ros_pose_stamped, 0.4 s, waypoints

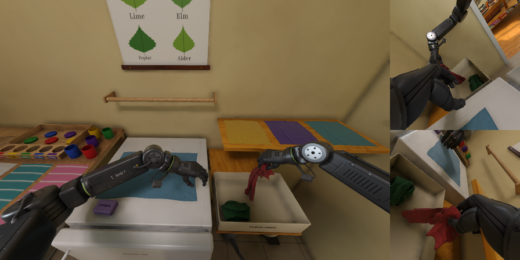R 518 -307 204, 26 -5 -97, 43 90 6, 1, tips 17 37 102, 18 53 106, 2 48 105, -11 42 102, -24 44 92. L 434 -12 210, -1 -31 -95, 0 95 -31, 34, tips 12 -16 104, 18 -63 105, 3 -63 106, -11 -63 102, -23 -65 92. Base. Head 0 34. Camera 140 -2 662, 82 0 -57, 0 -100 0
right_pose: {position: {x: 0.5176, y: -0.3066, z: 0.2040}, orientation: {x: 0.220, y: 0.966, z: 0.003, w: 0.132}}
right_gripper: {position: 0.0009}
right_thumb: {thumb_x: 0.0170, thumb_y: 0.0371, thumb_z: 0.1017}
right_index: {index_x: 0.0179, index_y: 0.0534, index_z: 0.1063}
right_middle: {middle_x: 0.0020, middle_y: 0.0479, middle_z: 0.1055}
right_ring: {ring_x: -0.0109, ring_y: 0.0421, ring_z: 0.1024}
right_little: {little_x: -0.0235, little_y: 0.0440, little_z: 0.0920}
left_pose: {position: {x: 0.4341, y: -0.0115, z: 0.2104}, orientation: {x: 0.002, y: -0.988, z: 0.156, w: 0.003}}
left_gripper: {position: 0.0339}
left_thumb: {thumb_x: 0.0120, thumb_y: -0.0162, thumb_z: 0.1044}
left_index: {index_x: 0.0179, index_y: -0.0627, index_z: 0.1055}
left_middle: {middle_x: 0.0034, middle_y: -0.0627, middle_z: 0.1057}
left_ring: {ring_x: -0.0108, ring_y: -0.0632, ring_z: 0.1023}
left_little: {little_x: -0.0230, little_y: -0.0649, little_z: 0.0920}
base: {forward: 0.0000, left: 0.0000, turn_left: 0.000}
head: {pan: -0.001, tilt: 0.600}

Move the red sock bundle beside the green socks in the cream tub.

right_pose: {position: {x: 0.5310, y: -0.2521, z: 0.1825}, orientation: {x: 0.070, y: 0.983, z: -0.009, w: 0.170}}
right_gripper: {position: 0.0000}
right_thumb: {thumb_x: 0.0185, thumb_y: 0.0679, thumb_z: 0.0808}
right_index: {index_x: 0.0162, index_y: 0.0264, index_z: 0.0939}
right_middle: {middle_x: 0.0038, middle_y: 0.0362, middle_z: 0.0995}
left_pose: {position: {x: 0.4342, y: -0.0114, z: 0.2107}, orientation: {x: 0.001, y: -0.988, z: 0.157, w: 0.003}}
left_gripper: {position: 0.0338}
left_thumb: {thumb_x: 0.0121, thumb_y: -0.0165, thumb_z: 0.1044}
left_index: {index_x: 0.0179, index_y: -0.0625, index_z: 0.1054}
left_middle: {middle_x: 0.0034, middle_y: -0.0622, middle_z: 0.1056}
left_ring: {ring_x: -0.0108, ring_y: -0.0626, ring_z: 0.1023}
left_little: {little_x: -0.0230, little_y: -0.0647, little_z: 0.0920}
base: {forward: 0.0000, left: 0.0001, turn_left: 0.000}
